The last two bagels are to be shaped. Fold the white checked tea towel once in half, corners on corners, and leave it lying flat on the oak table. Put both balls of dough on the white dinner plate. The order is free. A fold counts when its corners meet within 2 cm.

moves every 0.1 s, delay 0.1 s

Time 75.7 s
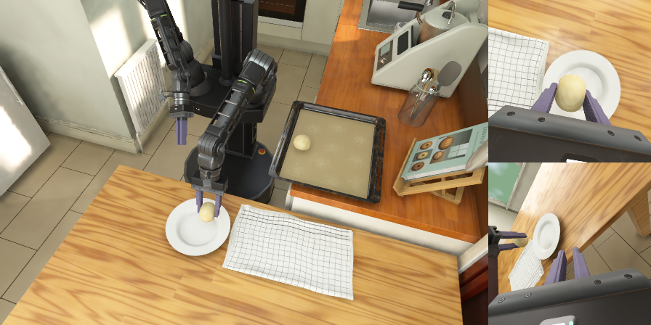C550 R441742476499567426436557552016e415634577 L467752399490595470405500530051e511669491

L472517486498507500500
L482510491499504500500
L492503495
L498500499
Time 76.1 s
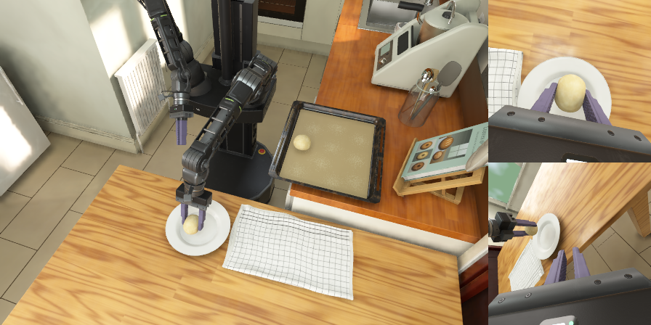C550 R441742476499567426436557552016e415634577 L456759394488595471407500538051e504680488

L501499500499500501500
L501499501
hold
L500499501
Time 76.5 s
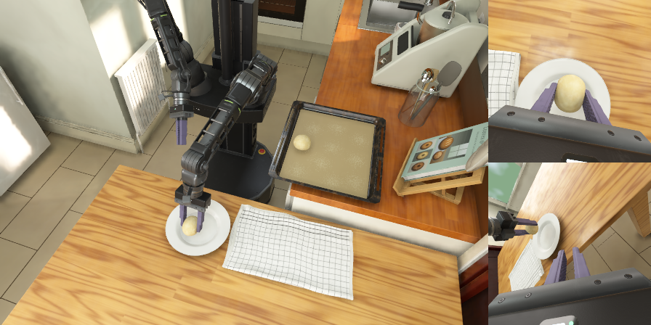C550 R441742476499567426436557552016e415634577 L456759394487595470407500538051e505680488

L500507500
L500516501
L501521501
L501522501
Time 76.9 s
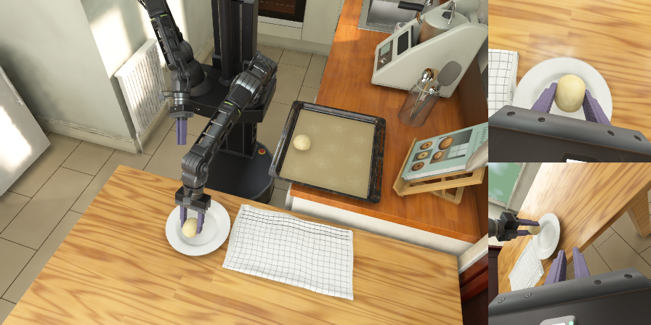C550 R441742476499567426436557552016e415634577 L456764394487595470407500538051e504682487

L500520500
L500516501500500500520
L500508500
L501502501
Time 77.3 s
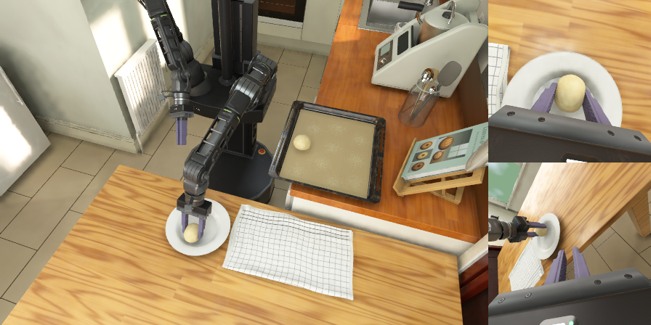C550 R441742476499567426436557552016e415634577 L456773393488595470407500538051e504686486

hold
hold
L500499501
hold
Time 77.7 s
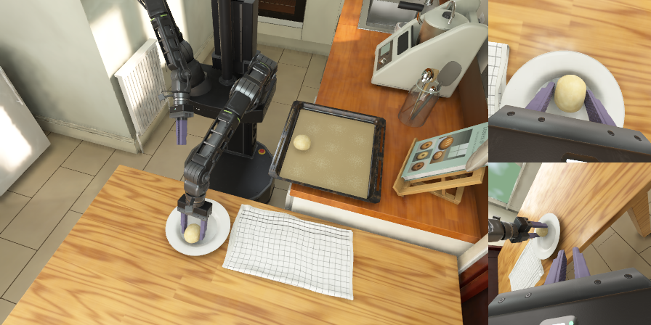C550 R441742476499567426436557552016e415634577 L456773393488595470407500538070e504685486

hold
hold
hold
L500484501
L501468502
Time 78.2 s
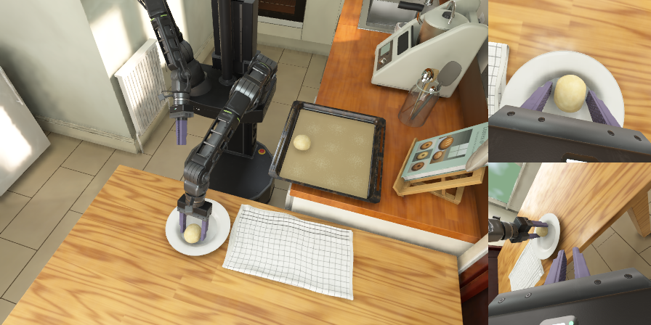C550 R441742476499567426436557552016e415634577 L456771393488595470407500538071e504684486

L506456506500499500500
L514455511501497500503
L524461519502494500500
L533469528503492500504
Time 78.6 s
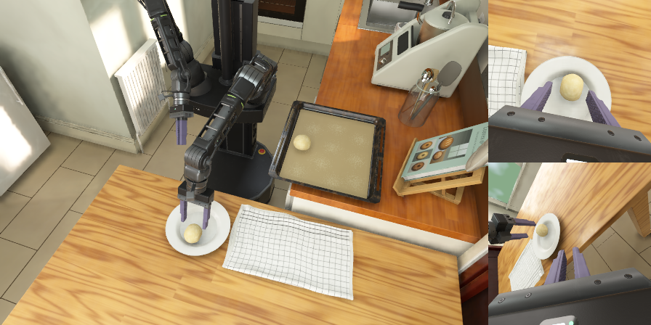C550 R441742476499567426436557552016e415634577 L462753398489595470406499533071e509670491

L538474531503490500500e530461522
L540476532503490500500
L540477532504490500500
L539477532504490500503
